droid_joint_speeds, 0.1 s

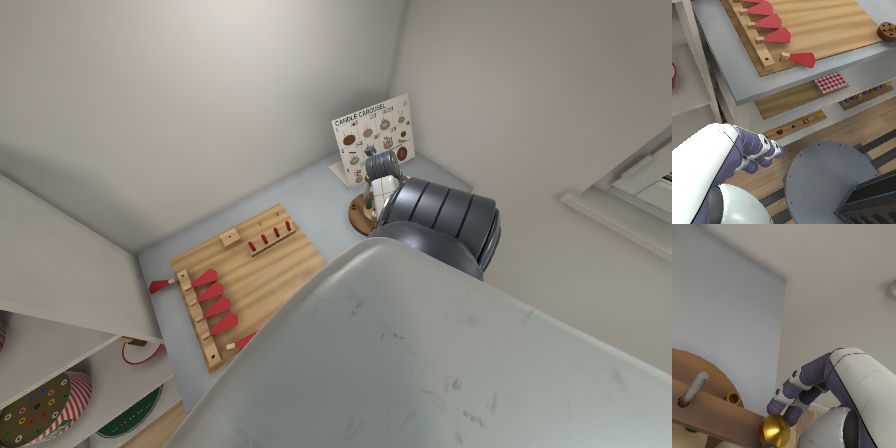R joints -7 9 55 116 -25 -106 63, 180 -609 932, 1 0 -100, -59 -81 0, 21, tips 16 28 124, 25 64 125, 7 64 125, -10 42 56, -22 42 51. L joints -57 39 48 133 95 -92 -11, 151 333 1006, -57 -36 -74, -79 49 37, 96, tips 15 12 123, 21 -106 124, 4 -106 125, -13 -107 122, -28 -104 102. Torso joints 820. Base. Head -58 55. Camera 88 -61 1521, 30 -49 -82, -85 -53 0

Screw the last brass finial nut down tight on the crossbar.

[0.06, 0.04, 0.01, -0.05, -0.03, -0.15, 0.08, 0.93, 0.000, 0.000, 0.000, 0.000, 0.000, 0.000, 0.000, 0.000, 0.000, 0.000, 0.000, 0.000, 0.000, 0.000, 0.000, -0.01, -0.01, 0.02, -0.01, 0.01, -0.01, -0.02, 0.00, 0.000, 0.000, 0.000, 0.000, 0.000, 0.000, 0.000, 0.000, 0.000, 0.000, 0.000, 0.000, 0.000, 0.000, 0.000, -0.002, 0.000, 0.000, 0.00, 0.00, 0.00]
